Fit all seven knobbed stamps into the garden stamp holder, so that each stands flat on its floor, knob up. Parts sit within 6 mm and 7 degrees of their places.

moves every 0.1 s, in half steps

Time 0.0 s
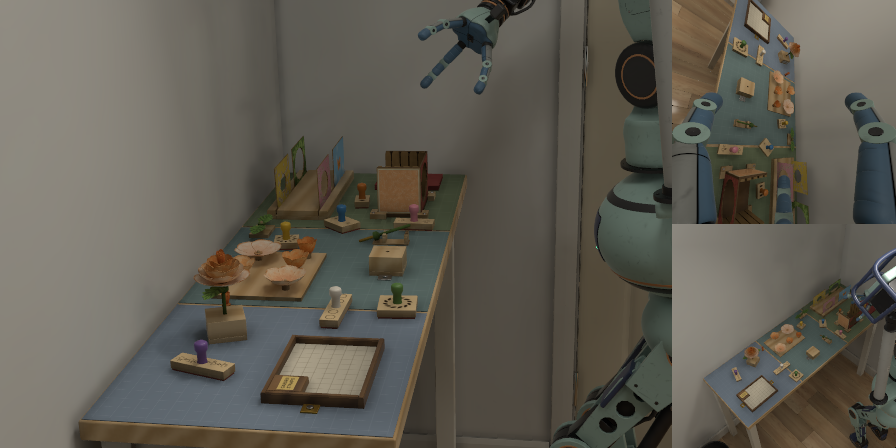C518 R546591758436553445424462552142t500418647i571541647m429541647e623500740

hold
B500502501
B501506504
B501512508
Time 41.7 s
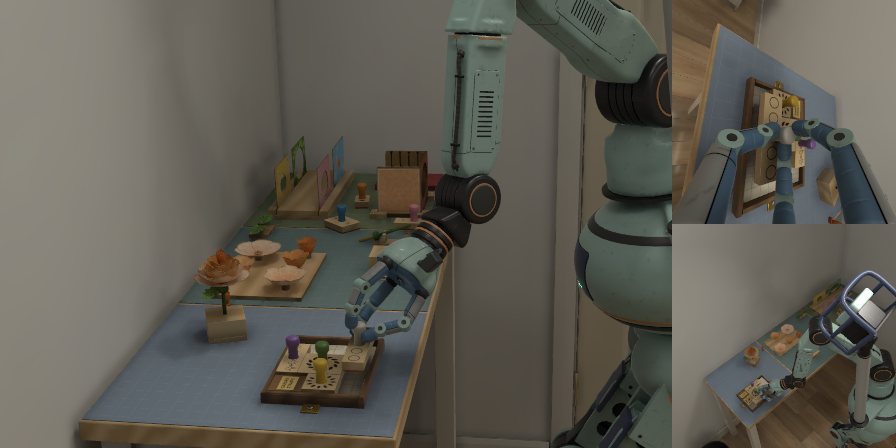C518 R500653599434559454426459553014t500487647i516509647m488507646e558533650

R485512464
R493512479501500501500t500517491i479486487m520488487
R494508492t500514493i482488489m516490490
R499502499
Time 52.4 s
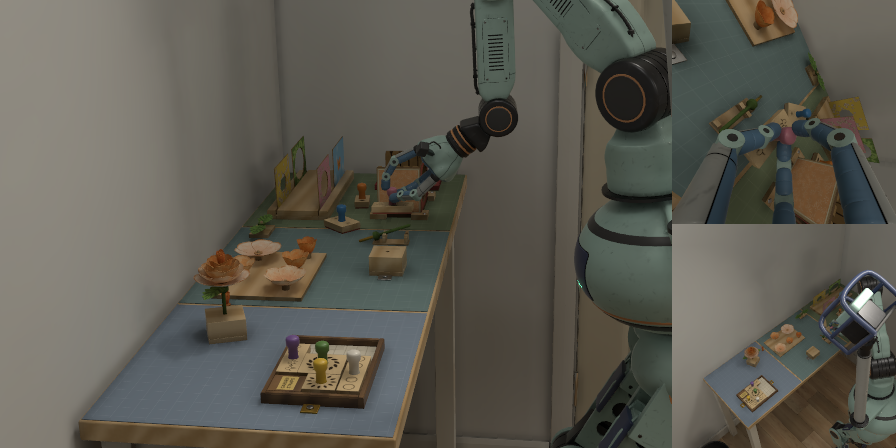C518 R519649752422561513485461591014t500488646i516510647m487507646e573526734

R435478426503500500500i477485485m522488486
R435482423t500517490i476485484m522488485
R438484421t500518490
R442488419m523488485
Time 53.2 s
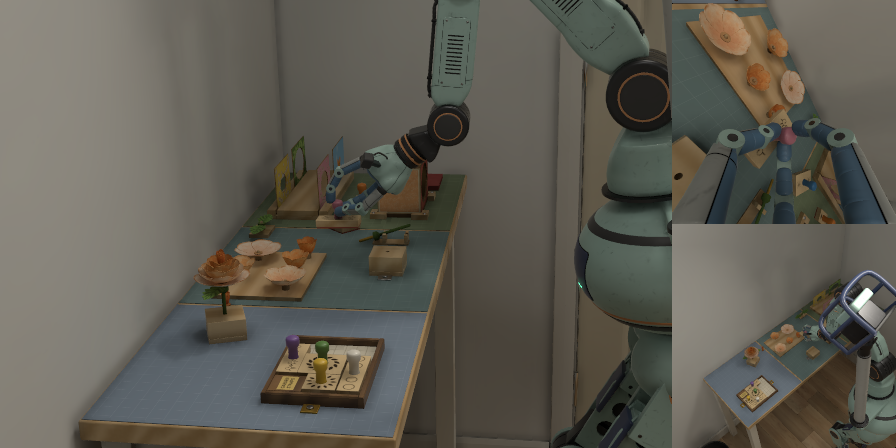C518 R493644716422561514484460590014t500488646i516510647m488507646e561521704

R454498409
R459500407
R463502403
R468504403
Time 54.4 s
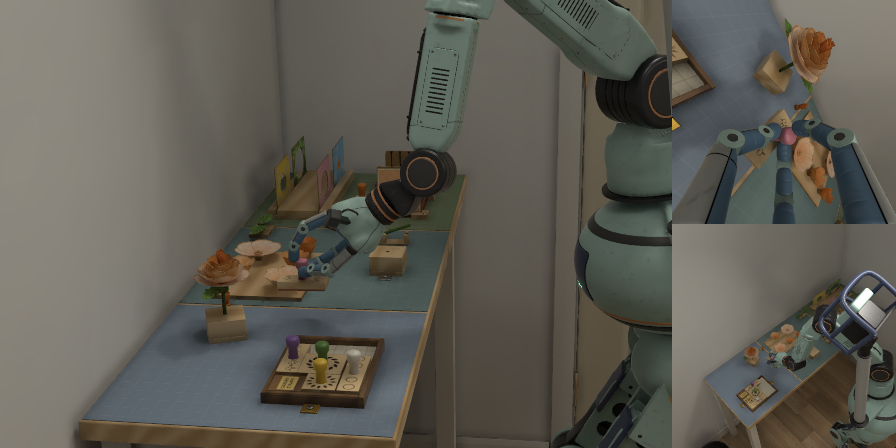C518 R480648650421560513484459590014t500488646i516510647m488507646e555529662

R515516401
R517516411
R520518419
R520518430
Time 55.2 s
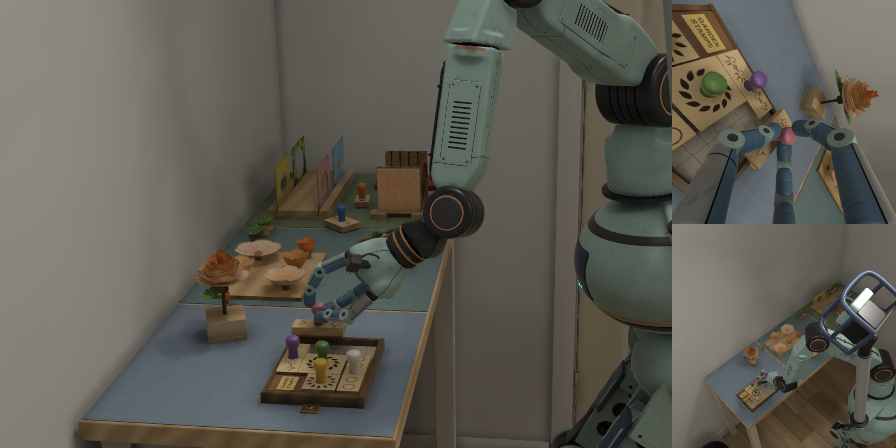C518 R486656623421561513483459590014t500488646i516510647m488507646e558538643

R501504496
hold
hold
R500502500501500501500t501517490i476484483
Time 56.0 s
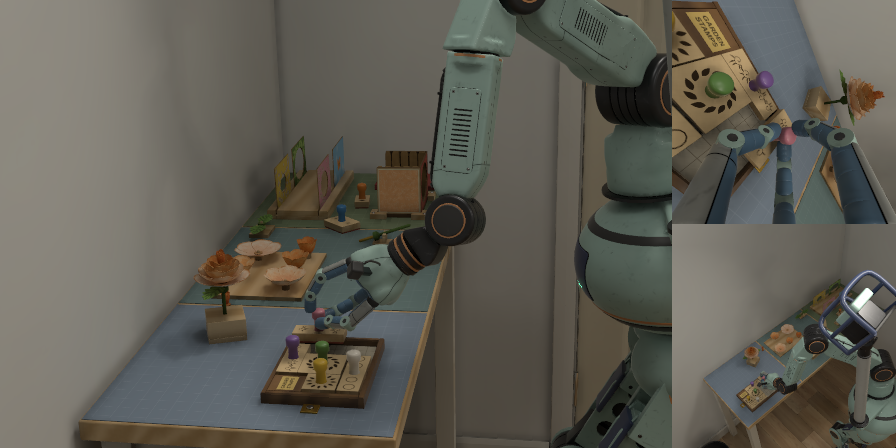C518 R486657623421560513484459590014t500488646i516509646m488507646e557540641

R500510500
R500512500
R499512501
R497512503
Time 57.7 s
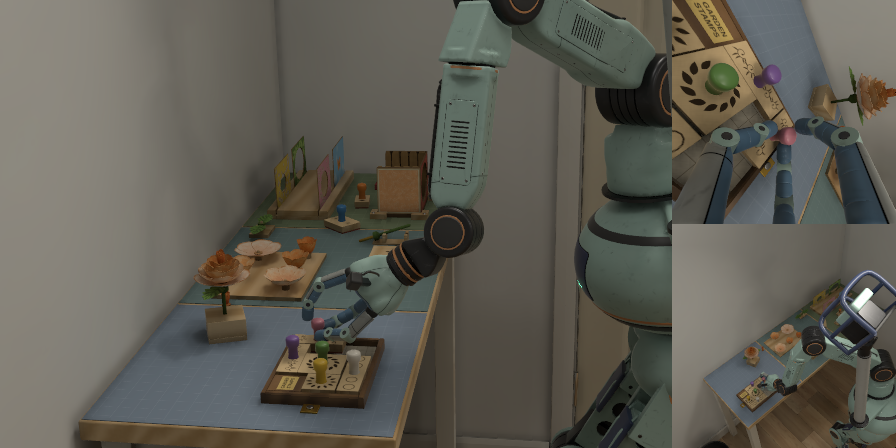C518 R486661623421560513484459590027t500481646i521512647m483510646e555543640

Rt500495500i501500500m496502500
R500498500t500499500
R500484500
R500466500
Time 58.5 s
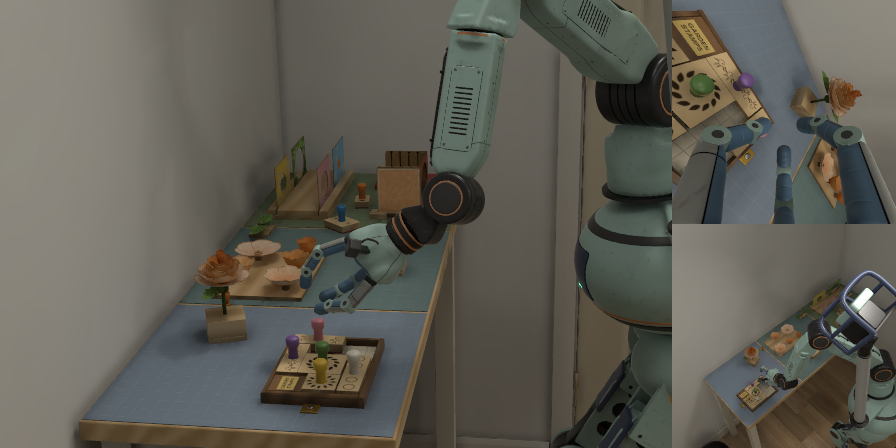C518 R486649627422560515485458590034t500475646i522512647m479512646e560533646

R508490602504512493500
R506494603503512494500
R508498602503512494500
R509500603501514493500
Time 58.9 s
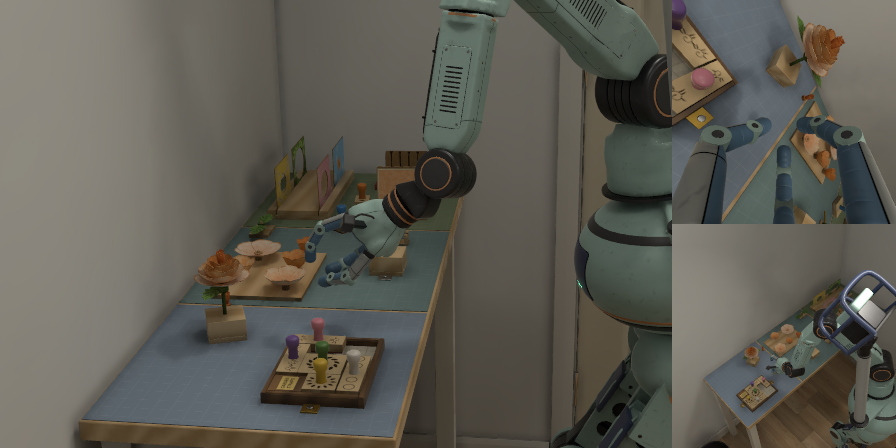C518 R488648650426564523491457590034t500475646i522512647m479512646e559527657

R508500602500516494500
R508500602501516496500
R506500603501518496500
R506502600500518497500
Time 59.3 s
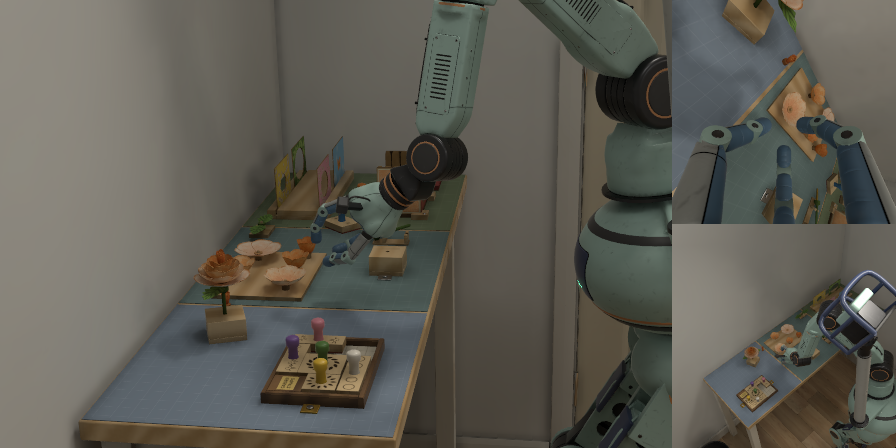C518 R490648673432566531500457590034t500475646i522512647m479512646e558524668

R509502603501518499500
R509502603501518499500
R508504602500520500500
R506504600500520500500
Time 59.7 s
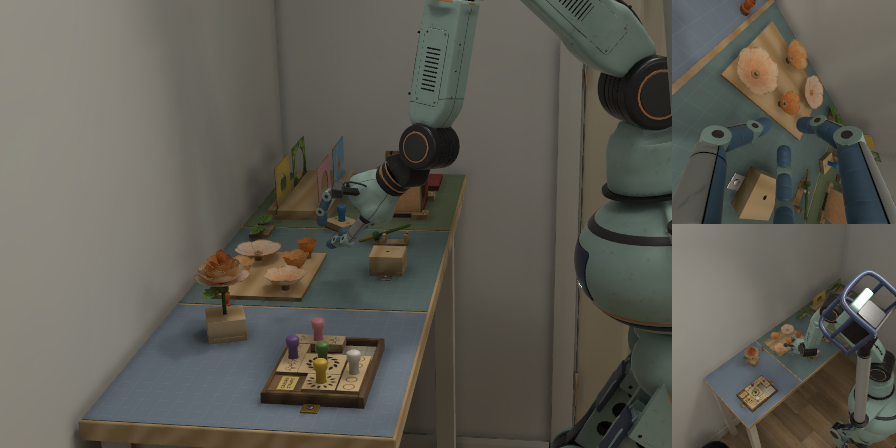C518 R492648696437567540512457590034t500475646i522512647m479512646e556524679

R508504599500520500500
R508504602499520501500
R508504605500520503500
R508504602501518504500
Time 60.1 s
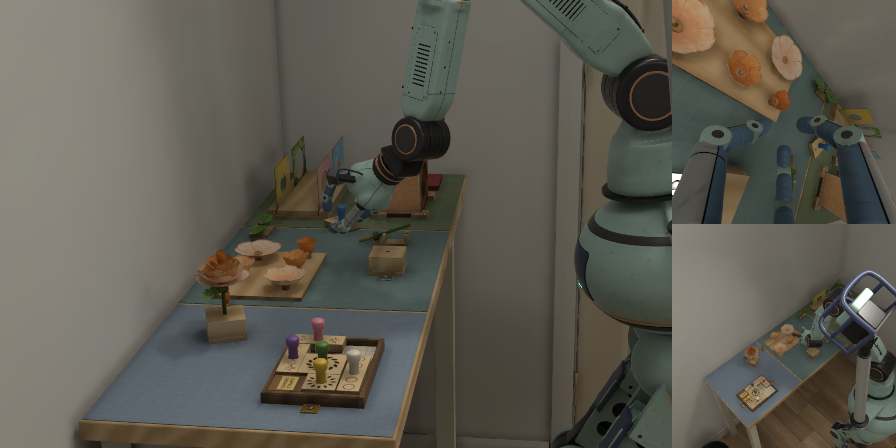C518 R493649718443567548525458587034t500475646i522512647m479512646e555525690

R506506600501518504500
R508506602501520504500
R508506602501520504500
R508508599500518506500
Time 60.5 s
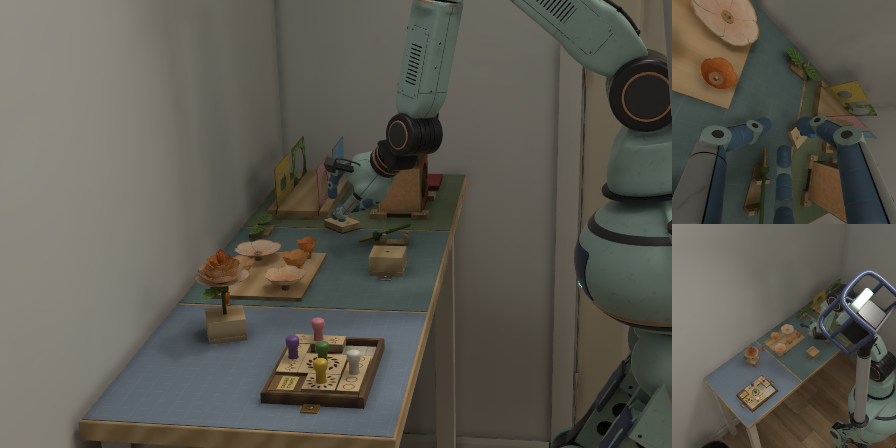C518 R495651741449565556538459583034t500475646i522512647m479512646e554527700

R508508593500516506500
R507508585503514506500
R504508571503512506500
R504508557501510504500
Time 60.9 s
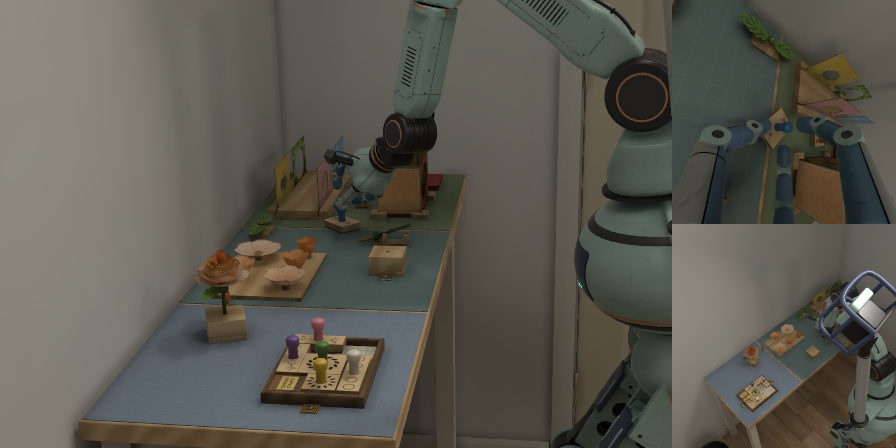C518 R497652760452562562549460578034t500475646i522512647m479512646e553531710

R504508542
R503508528501504501500
R502504516
hold
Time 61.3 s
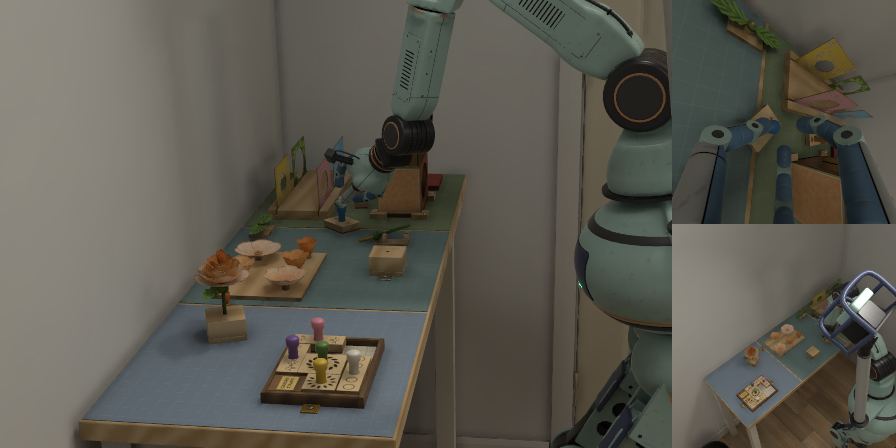C518 R497654767454561564552460576034t500475646i522512647m479512646e552533714

hold
hold
R497512500
R496524501
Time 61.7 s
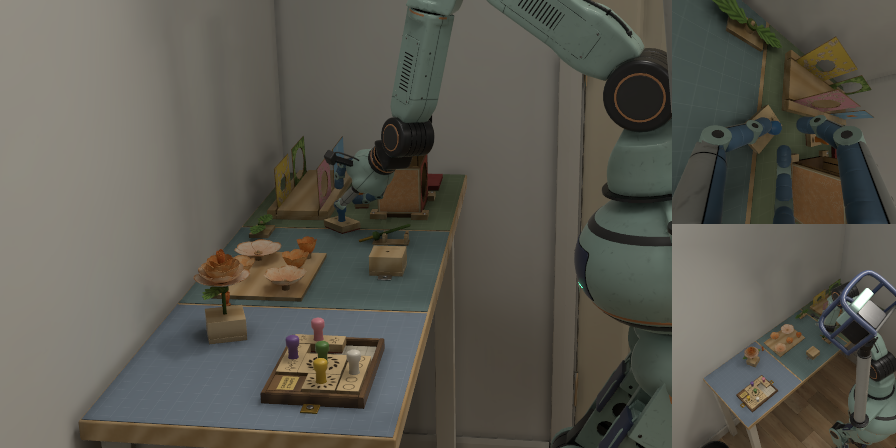C518 R497656767454561564552460576034t500475646i522512647m479512646e552534714

R493530507500502500500
R489532512500504500500
R492528509
R494520503
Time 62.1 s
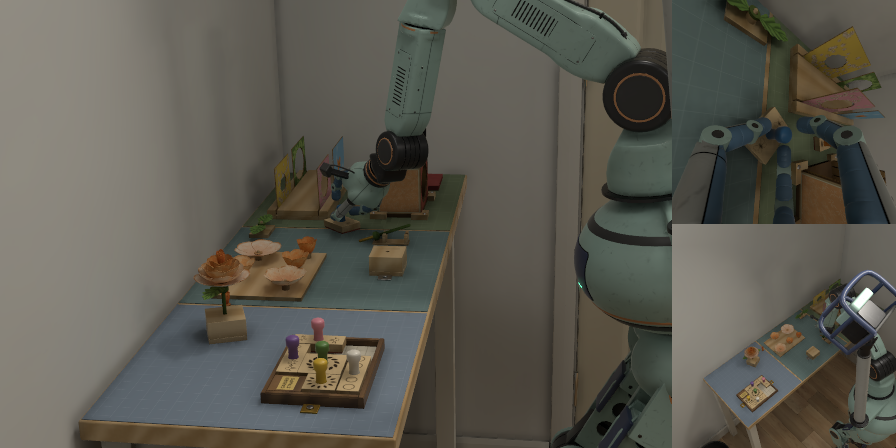C518 R495662769455561565553460575034t500475646i522512647m479512646e548540716

R499512501
hold
hold
Rt500505500i495498500m504498500
hold
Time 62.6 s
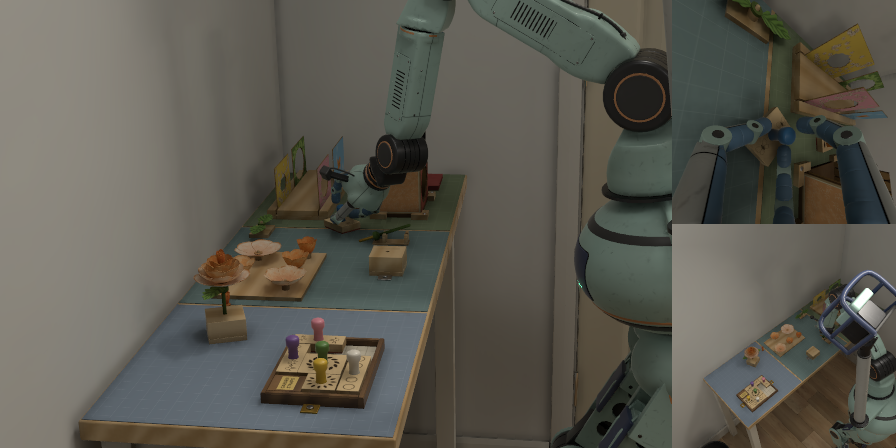C518 R495663769455561565553460575032t500476646i521512647m479512646e547542716

Rt500505500i495497500m504498500
Rt500505500i495497500m504498500
Rt500505500i495497499m504498500
Rt500505500i500500499m504498500
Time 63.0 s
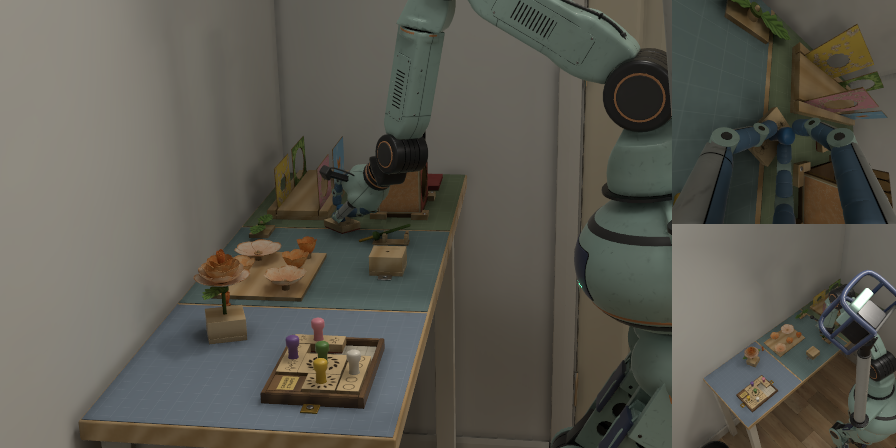C518 R495663769455561565553460575020t500483646i516510647m484509646e547542716

Rt500505500m504497500
Rt500501500i497498499m501499500
Rt500506497i488493495m508495495
Rt500511494i481489491m515491491
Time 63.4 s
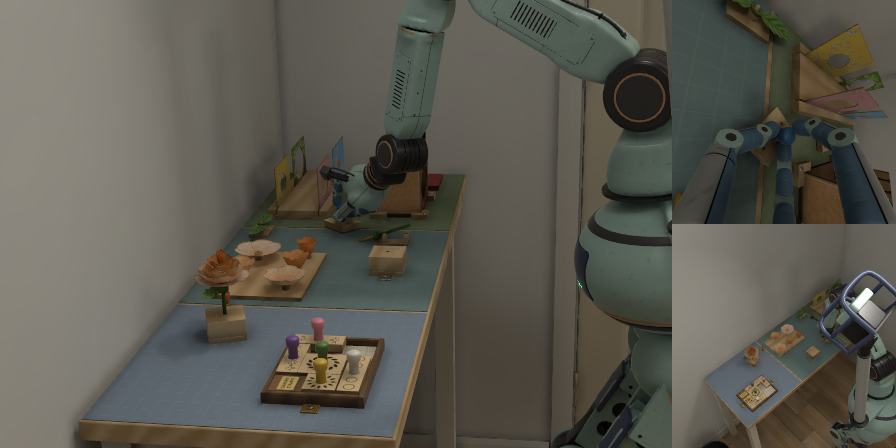C518 R495663769455561565553460575017t500486647i516509647m486508647e547542716

Rt500513493i481489490m517491490
hold
Ri482490490m517492490
hold
hold
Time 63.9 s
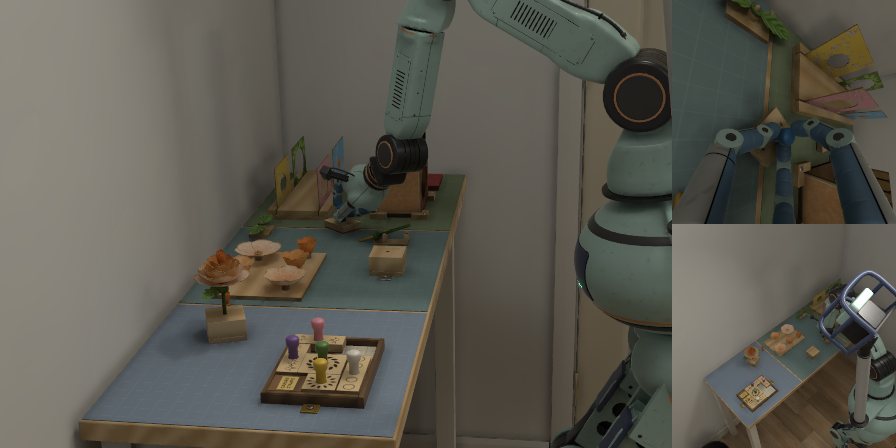C518 R495663769455561565553460574015t500487646i515509646m487507646e547542716

R500482497
R501464490500496500500
R502450474500490500500
R503444459500482500500
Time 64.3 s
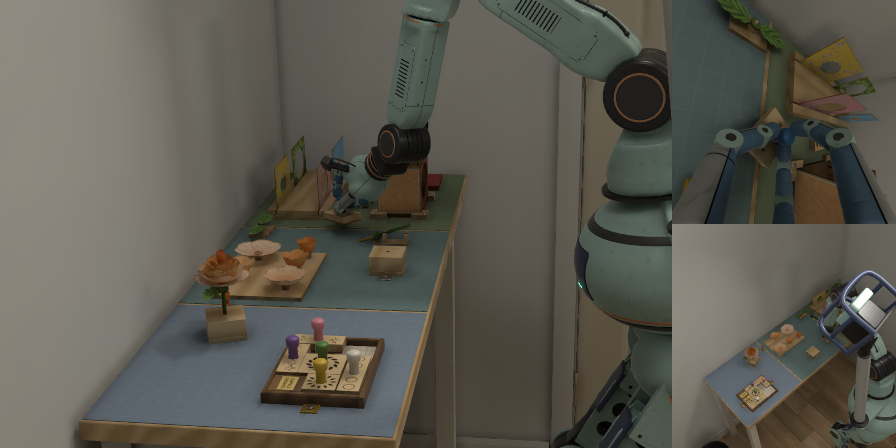C518 R495656766453561563551460576015t500487646i515509646m487507646e551536714

R502444441500472500500
R504452426500466500500t500512493i481490489m518492489
R505462419500464500500t500514492i479488487m520490487
R505472416499462501500t500516491i477487485m522489486
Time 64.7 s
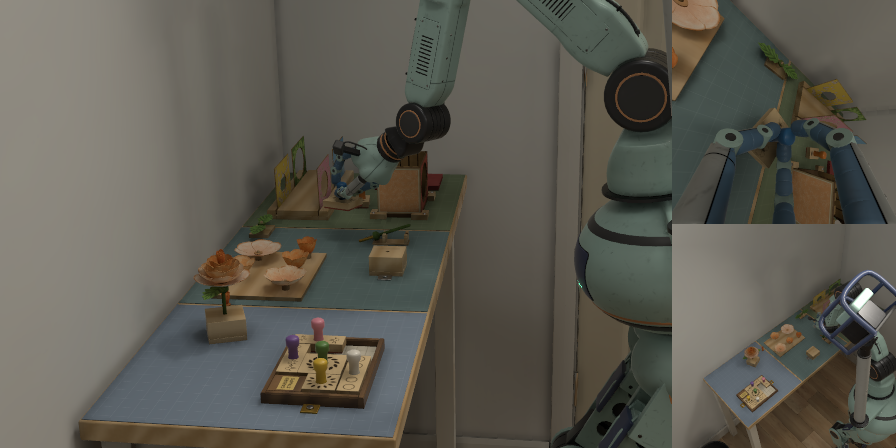C518 R496645751439561551532460586015t500487646i515509646m487508646e559525708

R504480418499462501500i475486484m523489485
R504484418499462499500
R503488416499462499500t500516491
R504490415500462500500
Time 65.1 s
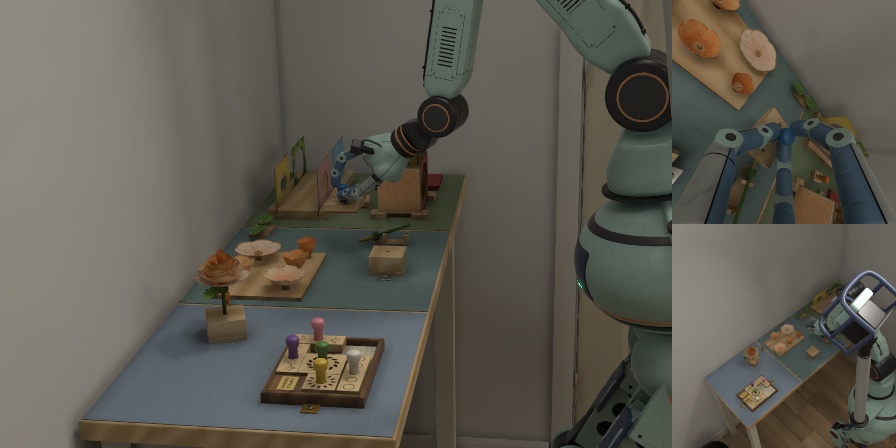C518 R496641732427561532506460591014t500487646i515508646m487508646e563519704

R504492418500462500500
R503494419500462500500
R504498418497462500500
R503498416497460500500
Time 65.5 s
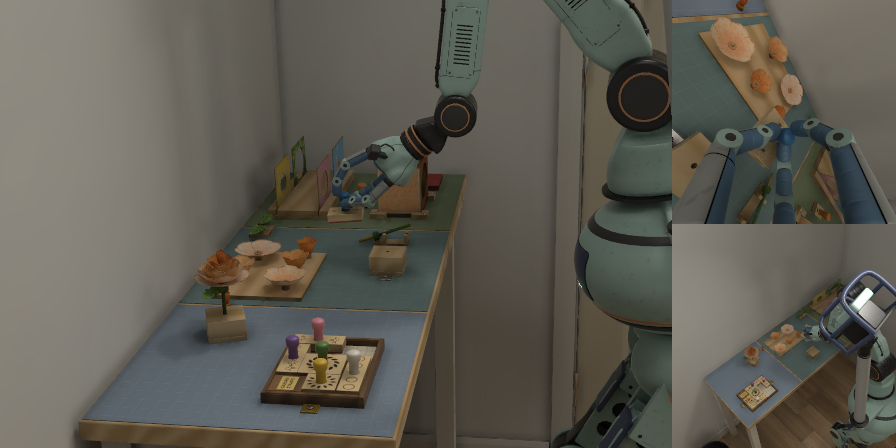C518 R497640713422561511481460590014t500487646i515508646m487508646e565517701

R501500418500460500500
R501502418500462500500
R503502419500462500500
R503502419500462500500
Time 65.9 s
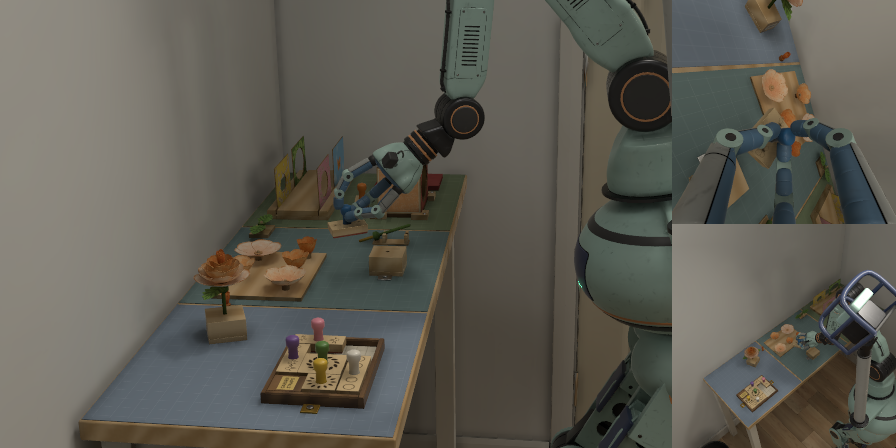C518 R498640695422561489456459580014t500487646i515508646m487508646e565517698

R503504416497460500500
R501506418497462500500
R501508418500462500500
R501508418500462500500
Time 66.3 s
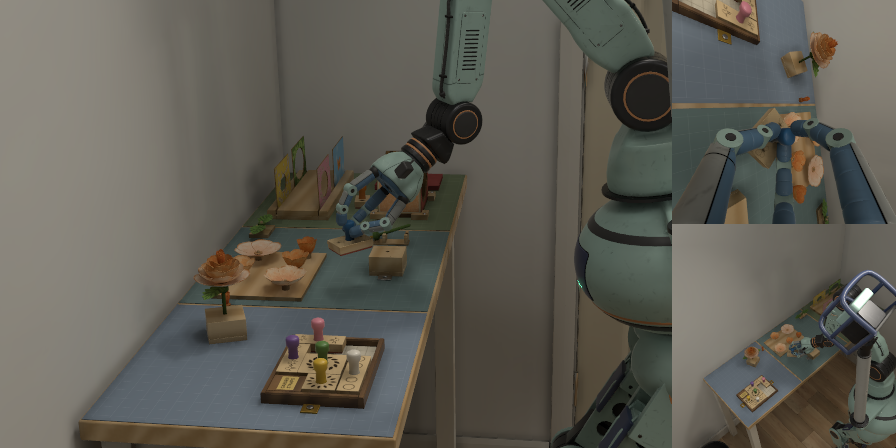C518 R498641676428561467436459565014t500487646i515508646m487508646e563518695

R501510418499460499500i475487484m523490485
R500510419497462500500
R501510418499462501500
R501512415500462500500
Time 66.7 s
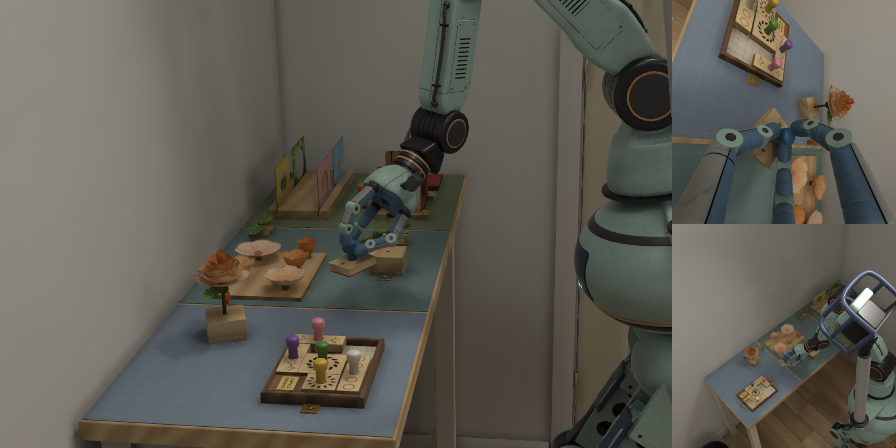C518 R499643657440561448420459544014t500487645i515509646m487508646e559521691

R500514417500462500500
R501516418500462500500
R500516417500462500500
R500518419499462499500
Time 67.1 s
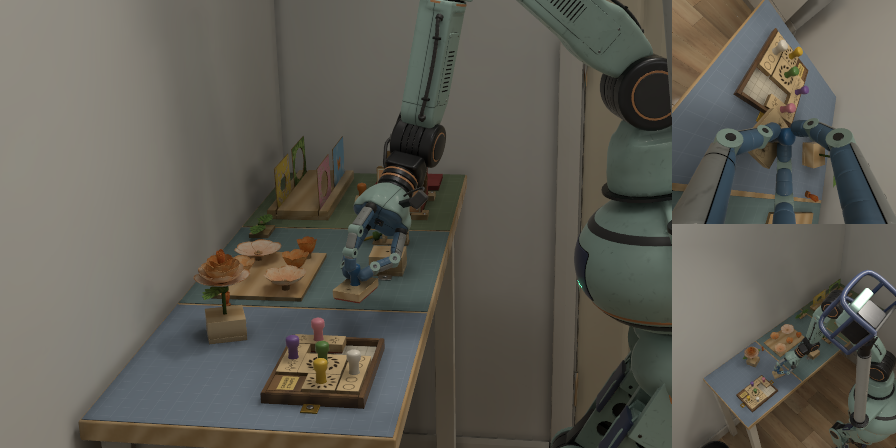C518 R500647638458562434411459519014t500487645i515509646m487508646e554526684

R501520424499464499500
R501522429499468501500
R500522439499474501500
R499522452500478500500t500514493i478490487m521491488
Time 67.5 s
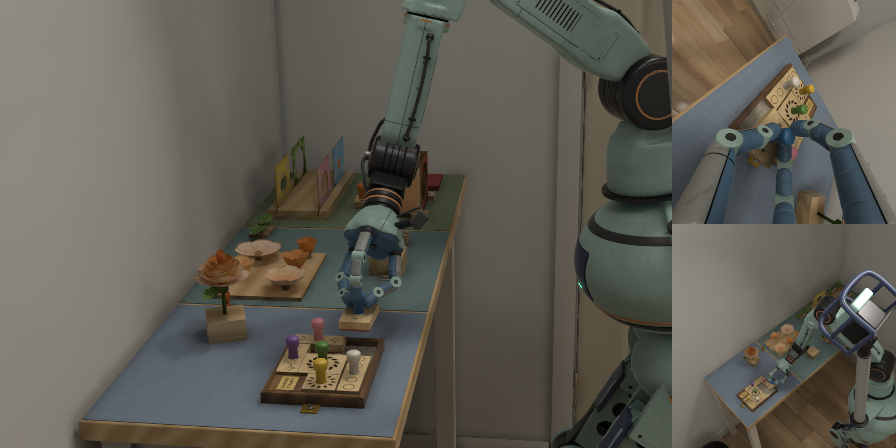C518 R500651622475561425409459498014t500487645i515509646m487508646e548533678

R499522466500484500500t500510495i481492490m517494491
R500520480500490500500
R501512490
hold
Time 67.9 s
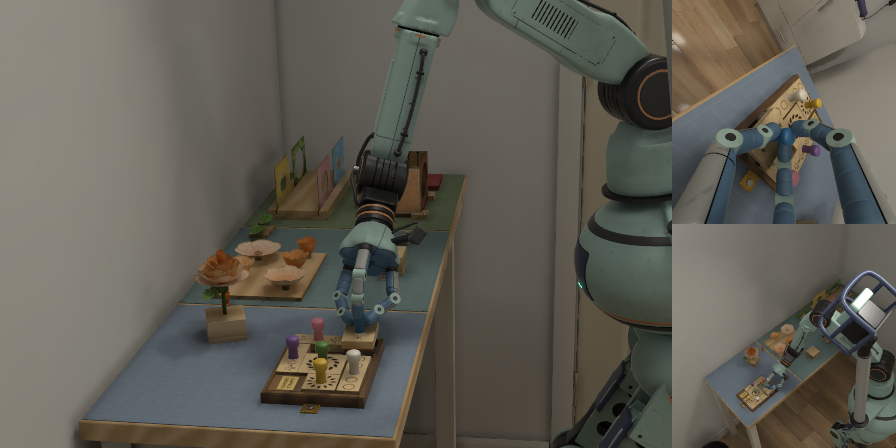C518 R500655617482562423409459489015t500487646i515509647m487508646e545537675

hold
hold
hold
hold
R497502503493502502500
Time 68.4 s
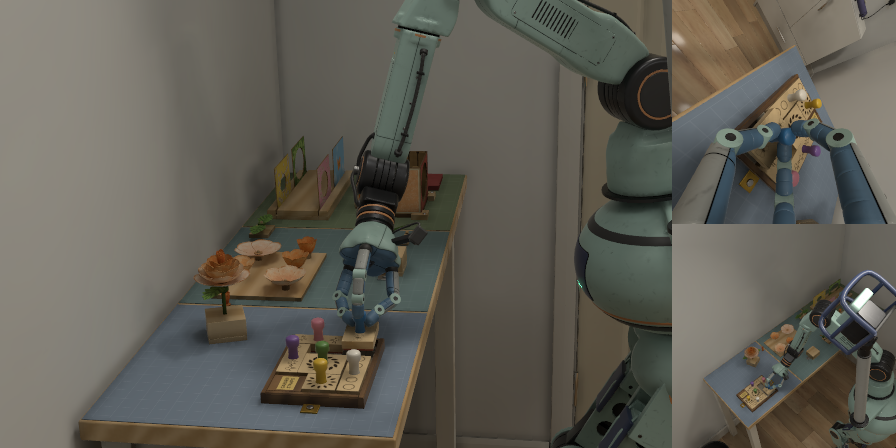C518 R500655617481561423409459490015t500487646i515509647m487508646e545537675

R496502504487504504500
R496504504492504503500
R499506501
R501510499
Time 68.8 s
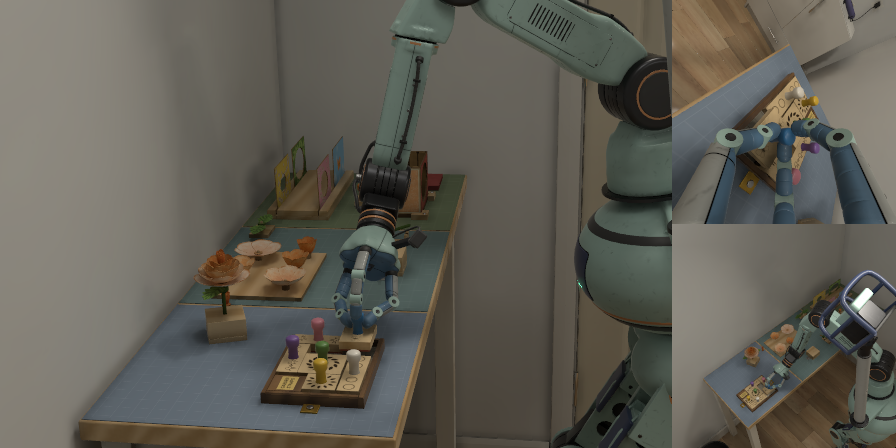C518 R500656617479557420410457494015t500487646i515509647m487508646e543540676

R501510499
R500508500
R499506501
R499506501
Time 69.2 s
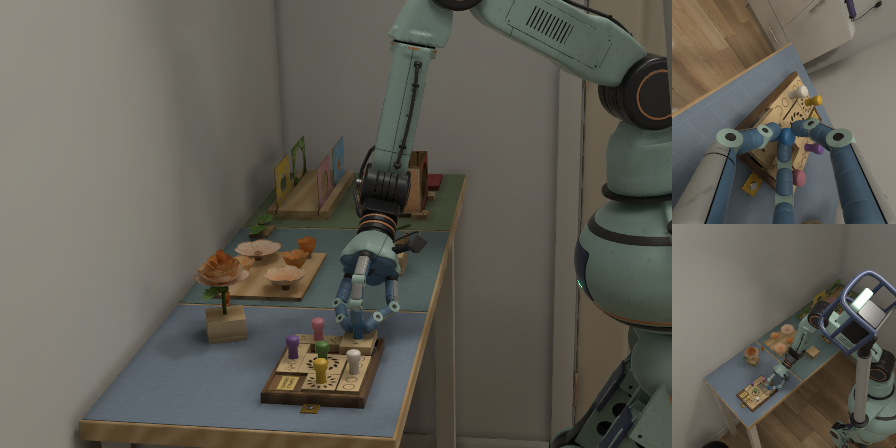C518 R500658617479557420410457494015t500487646i515509647m487508646e542541676

R499504499
R499504499
R500508500
R503510500
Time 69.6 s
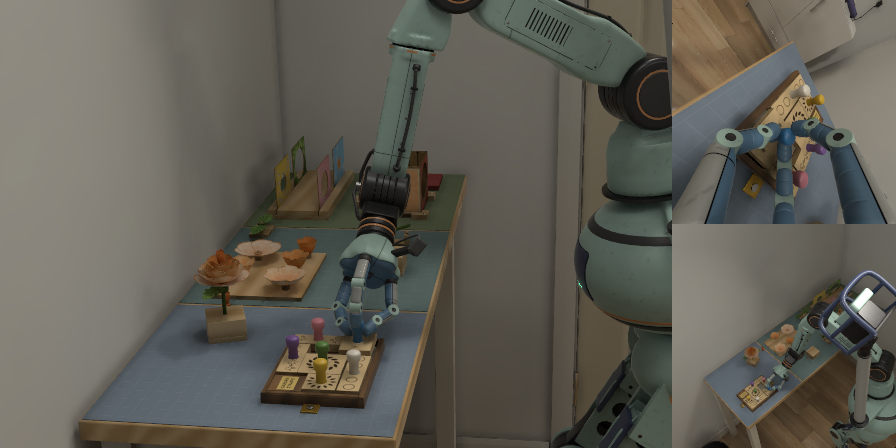C518 R500660617479557420410457494015t500487646i515509647m487508646e542542676

R503510500
R503508500m518494490
R501506501
R500504500
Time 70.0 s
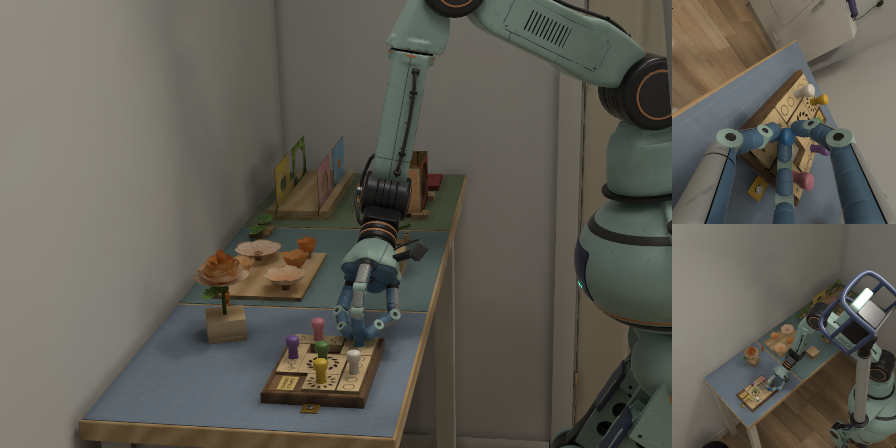C518 R500661617479557420410457494015t500487646i515509647m487508646e541544676

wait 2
Rt500508497i485493493m514495493
Rt500503499i495498498m505498498
Rt500499500i501500500m499501500
Rt500497500i502501500m497502500
Rt500495500i504502500m496502500
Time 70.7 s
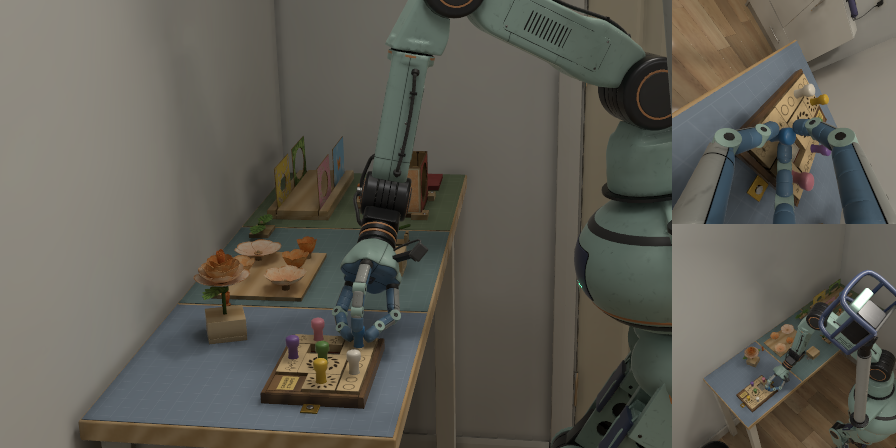C518 R500661617479557420410457494020t500484646i518510647m485510646e541544676

Rt500490500i506504499m493504500
Ri505503499m494503500
Ri502501499
R500498500
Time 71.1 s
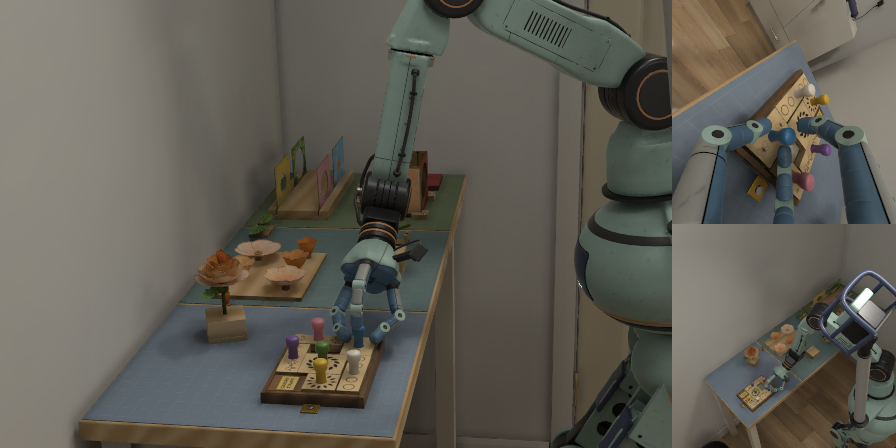C518 R500661617479557420410457494034t500475646i522513646m479513646e541544676

R501482501i500499500
R501466504501500504500
R502460518507502510500
R502462532514504517500
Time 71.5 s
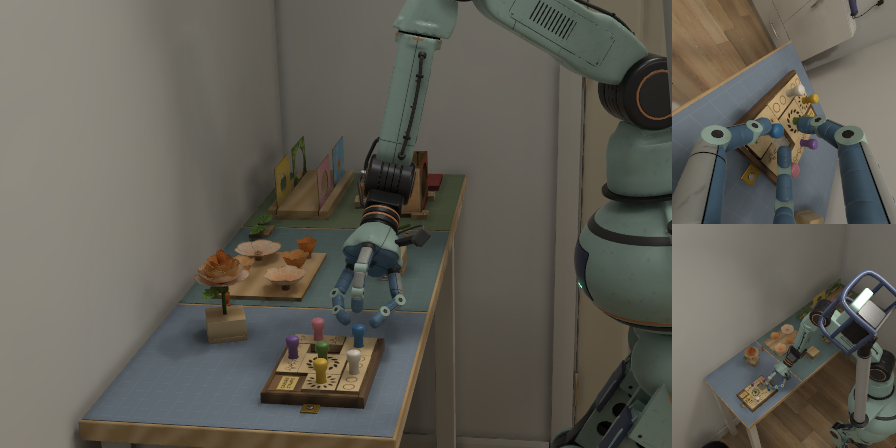C518 R500655620475558423412453493035t500475646i522512646m478513646e545538677

R502466544522504521500
R502470549526504525500
R502476552529502525500
R504480551530500521500
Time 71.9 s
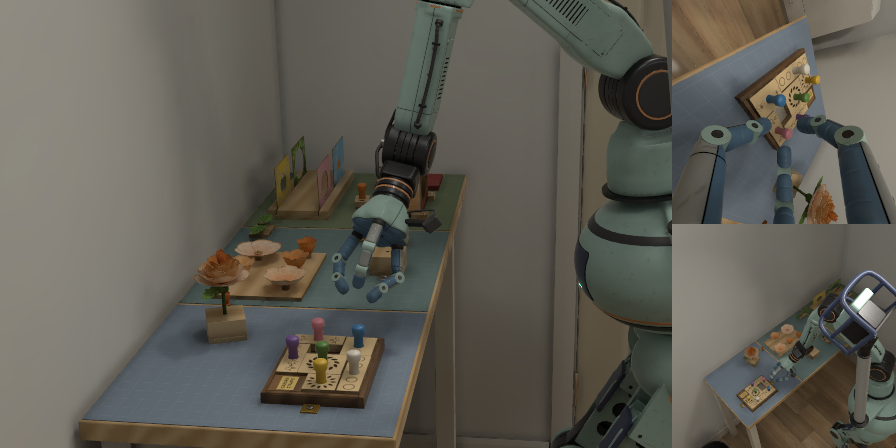C518 R501649631462567436421440484035t500475646i522512646m478513646e553527679

R504482551530500521500
R504484554531498519500
R504486557533496518500
R501486557534496516500
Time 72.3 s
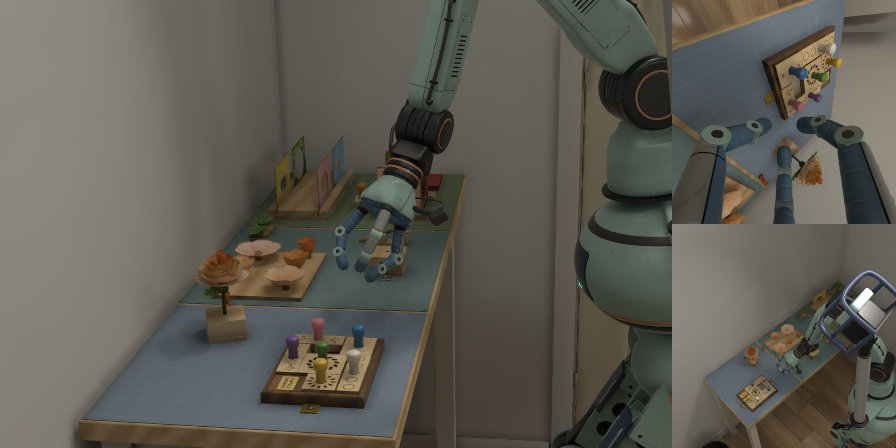C518 R501645644453574452431435468035t500475646i522512646m478513646e561519681

R501486557534494513500
R504486559536494512500
R503486564537494511500
R503488566537492508500
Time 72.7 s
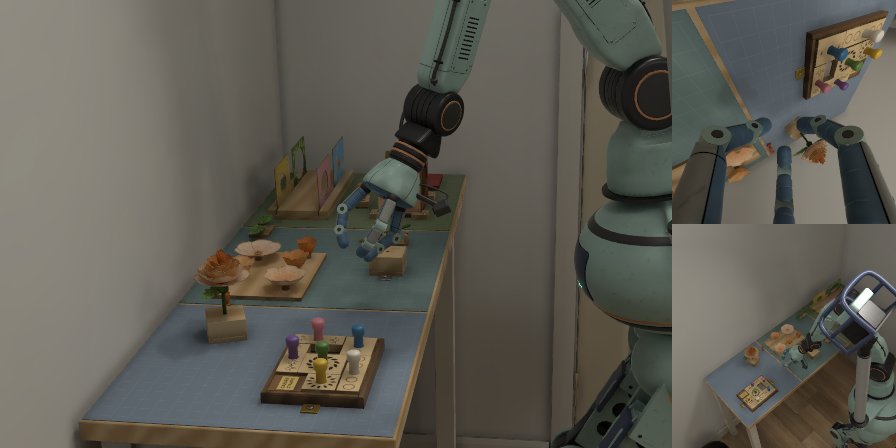C518 R502643658448580470438441448035t500475646i522512646m478513646e568514683

R500488572537490505500
R500488578535490504500
R502486585535490501500
R503486595537490496500
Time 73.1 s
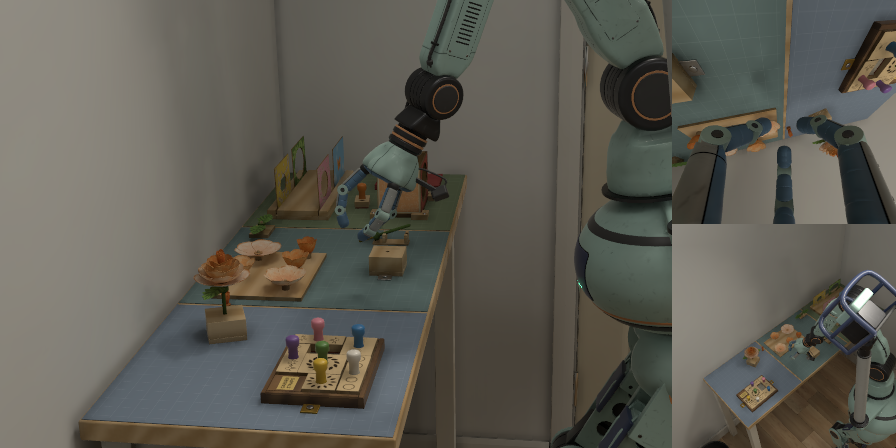C518 R502640676448585488444456430035t500475646i522512646m478513646e574510687

R502486602535490495500
R501488606531490491500
R499488605527490490500
R499488605522490488500
